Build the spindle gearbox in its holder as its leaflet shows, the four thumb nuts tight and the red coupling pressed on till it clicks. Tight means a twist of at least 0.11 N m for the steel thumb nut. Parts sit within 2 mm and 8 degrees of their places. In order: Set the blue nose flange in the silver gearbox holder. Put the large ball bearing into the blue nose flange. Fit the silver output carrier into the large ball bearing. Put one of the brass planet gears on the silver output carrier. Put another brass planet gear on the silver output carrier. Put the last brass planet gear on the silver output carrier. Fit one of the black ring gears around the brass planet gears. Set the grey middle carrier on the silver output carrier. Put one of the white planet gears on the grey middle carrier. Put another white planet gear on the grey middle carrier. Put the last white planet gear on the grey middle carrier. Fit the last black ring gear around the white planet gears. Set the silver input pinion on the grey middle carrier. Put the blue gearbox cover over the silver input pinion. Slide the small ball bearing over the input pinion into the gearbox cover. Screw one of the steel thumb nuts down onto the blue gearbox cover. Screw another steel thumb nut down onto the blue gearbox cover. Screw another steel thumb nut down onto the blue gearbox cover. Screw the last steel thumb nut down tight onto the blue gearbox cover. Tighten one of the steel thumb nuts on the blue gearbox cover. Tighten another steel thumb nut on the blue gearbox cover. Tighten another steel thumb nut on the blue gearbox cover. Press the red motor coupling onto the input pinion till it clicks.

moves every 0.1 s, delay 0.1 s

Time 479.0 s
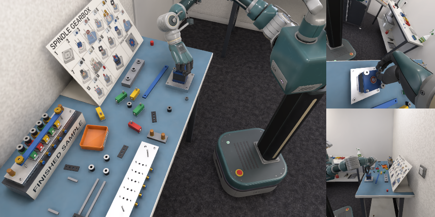C552 R523704461501600501547501412007t516537623i524558626m505558625r490543556l478542551e561639536

R501499499499555501500
R501499499499552501500
R501498498499539501500
R500498498499520501500
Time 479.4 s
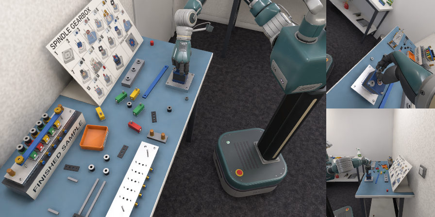C552 R524703461501600501477501403007t516536624i525558626m505558625r490543556l478542551e572636548

R500499499
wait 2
Rt502506499i498496499m500497499
Rt501502500i500499500m500499500
Rt500499500i500501500m500501500
Rt500499500m500501500
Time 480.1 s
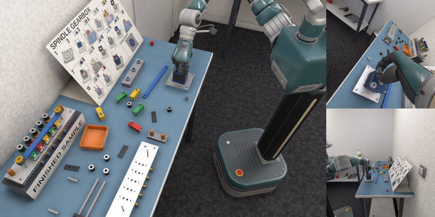C552 R524703461500600500467500405008t515535624i525558626m505558625r490543556l478542551e575632548

Rt500498500i500502500m500502500
Rt500498500m500502500
hold
Rt500500499i499501499
hold
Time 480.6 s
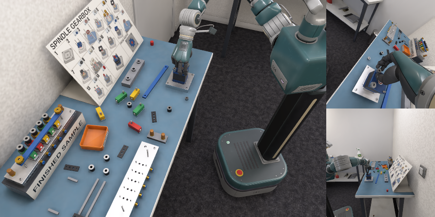C552 R523703461500600500467500405013t515533624i525561626m505561625r490543556l478542551e575632548

hold
R501499499t500498501i500501500m500502500
R501496499t500498500
R501493499
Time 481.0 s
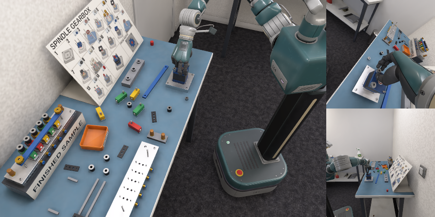C552 R523703461500600500467500405015t515532624i524562625m505562625r490543556l478542551e575632548

Rt500499500i500502500m500501500r500500503l501498502
Rt500498501r500499504l501497503
Rm501501500r500498507l500498505
Rr500500504
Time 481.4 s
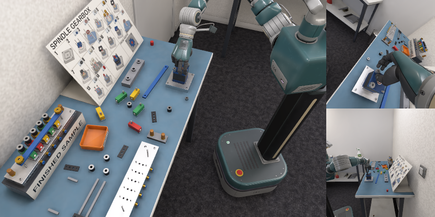C552 R523701461500600500467500405019t514530624i524564625m505563625r490542559l479539554e576632548

Rr500500503l501500503
R503494499500498500500t501497500i500503500m500503500r500500502l501500502
R504486498500495500500r500500502
R507484497500487500500r500500502l500500502
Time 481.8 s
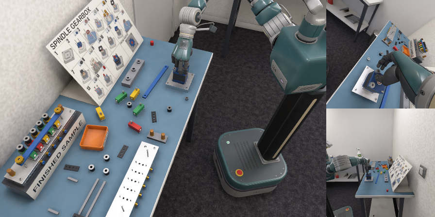C552 R524700460500600500469500405022t515528624i524566625m506566625r490541564l479539558e576632548

R511490496500476500500t500499500
R515498495500466500500r500499501
R517504494500459500500
R518507493500455500500r500499501
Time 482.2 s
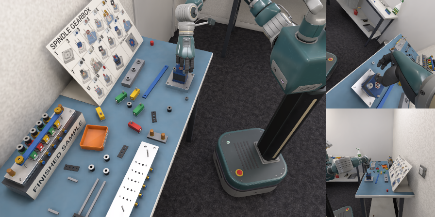C552 R528697459500600500504500400025t515527624i524567625m506567625r490541565l479539559e573636548

R518509493499453500500
R516510492499453500500
R512510490499453500500e472505467
R507510488500453501500
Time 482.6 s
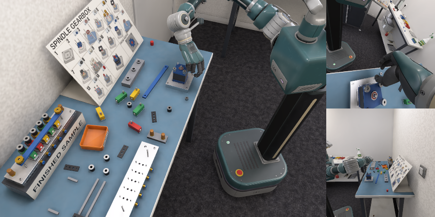C552 R534701456500600500563500422025t515527624i524567625m506567625r490540566l479539559e563642541

R503510486500453501500
R499511485500453500500
R494511484500454500500
R490511483500454501500
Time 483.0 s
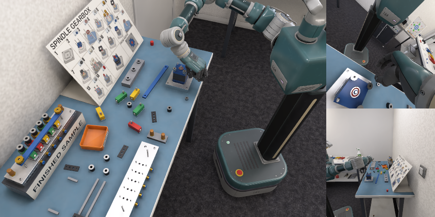C552 R535705451500600500597500477025t515527624i524567625m506567625r490540566l479539559e552643524

R488511482500455501500e483506448
R488511483500459501500e487505451
R489511484500464500500e492503458
R491512487500469500500e497497464
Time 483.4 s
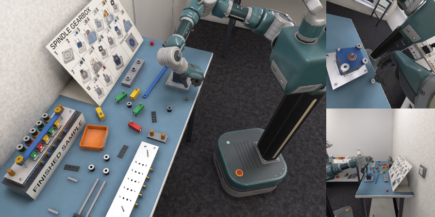C552 R530710444500600500594500535025t515527624i524567625m506567625r490540566l479539559e544646504

R493513489500475501500e498497469
R495512493500482501500
R498512496500490501500
R499509498500495501500
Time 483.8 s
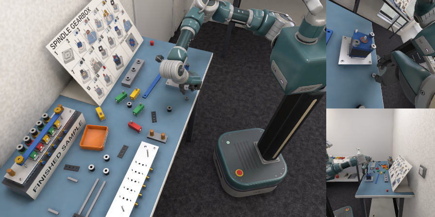C552 R527715440501600500578500563025t515527624i524567625m506567625r490540566l479539559e543646492

hold
R501501499
R502500499500500500500
hold
hold
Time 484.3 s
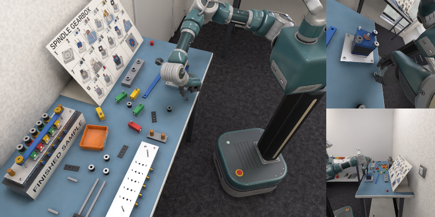C552 R527717440500600500576500565025t515527624i524567625m506567625r490540566l479539559e543647491

hold
R501506496
R500512493
R500516494
R501515497
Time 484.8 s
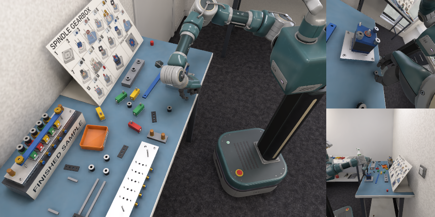C552 R526720439500600500576500565025t515527624i524567625m506567625r490540566l479539559e542649490

R502513499
R501509500
R501504499
hold
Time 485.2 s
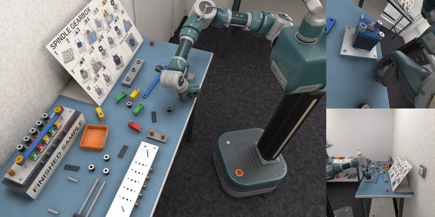C552 R526724438500600500576500565025t515527624i524567625m506567625r490540566l479539559e542652489

hold
R501500500t500503500i499497500m500497500
Rt500508500i499492500m500492500
Rt500502500i500498500m500499500
Rt500506499i500497499m500497499r500500498l500500499
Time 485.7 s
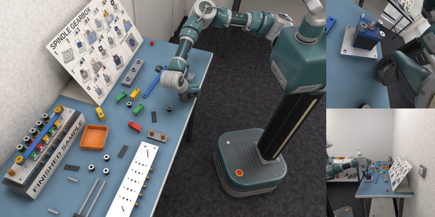C552 R526725438500600500576500565019t515530624i524564625m506563625r490540566l479539559e542652489

Rt500503500i500496500m500496500r500500499l501500500
Rt500504500i500496500r500500501
Rt500503500i500496500m500496500r500500501l500500501
Rt500502499i500500499m500500499
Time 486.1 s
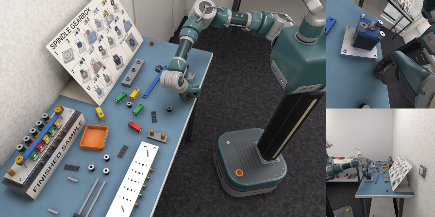C552 R526725438500600500576500565010t515534624i524559625m506559626r490540566l479539559e542652489

Rt500506498i499498499m500498498r500500497l500501498
Ri499499499
Ri499497499m500497499r500500497l501501497
Rr500500497l501500498
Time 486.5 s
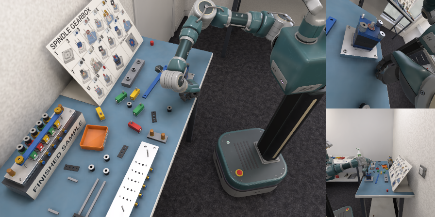C552 R526725438500600500576500565009t515536624i523559625m506559625r490540564l479540558e542652489

Rr500500497l500500498
Rr500500497l500500498
hold
Rr500501498l500501498
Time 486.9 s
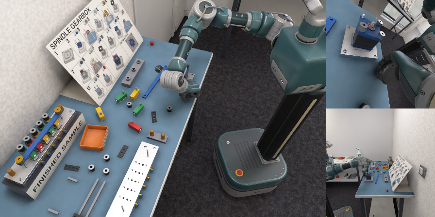C552 R526725438500600500576500565009t515535624i523559625m506559625r490540560l479540555e542652489

R501494499
R501485499
R501472501500496500500r500501499l500501499
R500461504500489500500
R499456509500477500500e509469502
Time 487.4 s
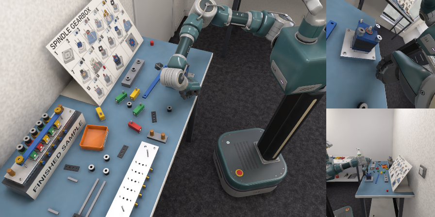C552 R526719439500600500575500566009t515535624i523559625m506559625r490541558l478541553e542649489

R497457515500464501500e514458503
R496463519500454501500e520451505
R496472521500450500500e524451510
R496481522500449499500e521463519
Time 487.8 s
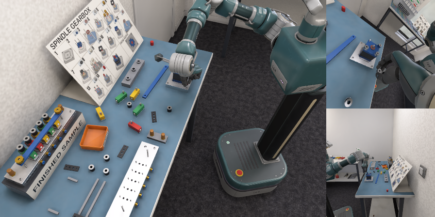C552 R525703444499600499539501592009t515535624i523559625m506559625r490542558l478542553e548633492

R496487522500449500500e516477531
R495492522500449500500e513489542
R495495521500448500500e514495548
R496496521500448500500e515504556
